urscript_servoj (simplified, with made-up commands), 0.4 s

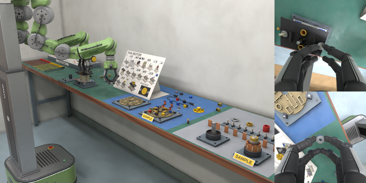R joints 34 -21 72 52 132 132 -52, 409 -423 110, -1 0 -100, -86 51 1, 17, tips 18 -16 147, 18 16 146, -18 6 143, -18 -6 143. L joints -43 -11 69 48 49 -134 -162, 398 -99 130, 1 0 -100, 27 -96 0, 10, tips 19 14 147, 18 -12 146, -18 -14 147, -18 14 147. Torso joints 750. Base. Camera -642 -2010 641, 60 74 -30, 78 -63 -2
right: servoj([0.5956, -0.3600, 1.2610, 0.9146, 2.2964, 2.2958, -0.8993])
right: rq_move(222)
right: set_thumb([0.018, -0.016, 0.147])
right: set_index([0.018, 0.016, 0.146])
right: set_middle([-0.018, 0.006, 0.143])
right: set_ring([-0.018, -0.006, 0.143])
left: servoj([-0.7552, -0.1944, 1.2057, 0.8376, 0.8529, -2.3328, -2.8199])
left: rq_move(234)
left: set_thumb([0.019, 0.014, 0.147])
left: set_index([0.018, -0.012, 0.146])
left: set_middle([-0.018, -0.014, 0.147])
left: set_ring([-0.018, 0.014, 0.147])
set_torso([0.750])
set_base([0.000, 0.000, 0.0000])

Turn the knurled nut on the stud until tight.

right: servoj([0.5945, -0.3606, 1.2626, 0.9146, 2.2946, 2.2975, -0.8995])
right: rq_move(251)
right: set_thumb([0.019, -0.004, 0.142])
right: set_index([0.015, -0.002, 0.139])
right: set_middle([-0.018, 0.000, 0.140])
right: set_ring([-0.018, -0.001, 0.140])
left: servoj([-0.7525, -0.1945, 1.2047, 0.8352, 0.8574, -2.3358, -2.8289])
left: rq_move(206)
left: set_thumb([0.018, 0.016, 0.147])
left: set_index([0.018, -0.024, 0.149])
left: set_middle([-0.018, -0.017, 0.147])
left: set_ring([-0.018, 0.016, 0.147])
set_base([0.000, 0.000, -0.0001])
